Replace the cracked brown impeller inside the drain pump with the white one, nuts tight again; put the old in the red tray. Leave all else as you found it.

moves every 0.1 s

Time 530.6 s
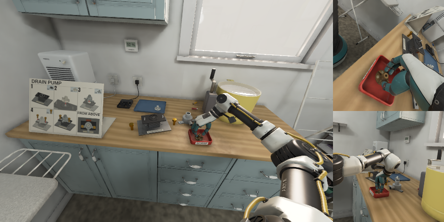C533 R560617376500600500400500493027t515526624i524568625m506568626r490541566l479539559e608572305 E468528

R497472505501504500500l500500501
R493465515501512500500
R488469527500522500500
R484478538500529500500
R482486544500533500500
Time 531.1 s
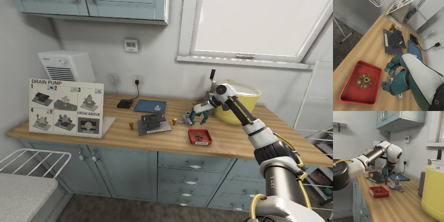C533 R555604388500600500403500523027t515526624i524568625m506568626r490540566l479539560e600579311 E468528

R481486546500535500500
R481481544500534500500
R482474542501533500500
R483473542501533499500
R482479543501534499500
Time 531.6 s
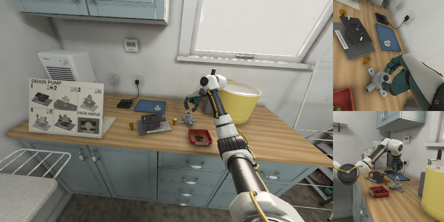C533 R547594410499600499431500572027t515526624i524568625m506568626r490540566l479539560e573587325 E468528

R481488544501535499500
R481495544501534499500
R484497539501530499500
R487498532501525499500
R491498520501517498500
